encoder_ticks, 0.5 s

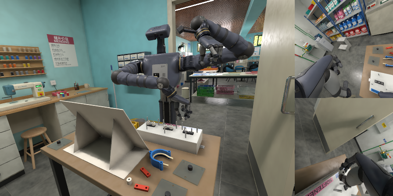R joints 81 -2 -95 83 94 -47 -39, 421 213 112, 19 8 -98, -42 91 -1, 9, tips 15 34 124, 24 58 126, 6 59 125, -10 42 57, -22 41 51. L joints 108 63 -74 116 73 -110 78, 482 325 385, 0 -1 -100, -83 -56 0, 29, tips 16 -16 107, 16 -77 108, 6 -44 74, -10 -40 66, -21 -39 59. Torso joints 753. Base. Camera 1143 305 415, -90 -37 -25, -36 93 -7
2975,2030,962,2988,3121,1511,1605,9,15,34,124,24,58,126,6,59,125,-10,42,57,-22,41,51,3272,2769,1202,3373,2876,794,2933,29,16,-16,107,16,-77,108,6,-44,74,-10,-40,66,-21,-39,59,753,0,0,2048

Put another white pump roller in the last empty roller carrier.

2953,1910,1084,2638,3289,1293,1172,0,16,45,121,22,52,124,6,54,123,-10,43,56,-22,42,51,3274,2767,1203,3372,2878,792,2933,29,17,-16,107,16,-77,107,6,-44,74,-10,-41,65,-21,-39,59,751,0,0,2048
